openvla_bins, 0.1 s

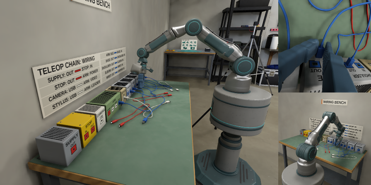R 9 -40 1223, -8 99 8, -25 6 -97, 15. Base. Camera 1239, 0 -94 -34

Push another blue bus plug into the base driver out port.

126 127 129 128 128 128 0 128 128 128
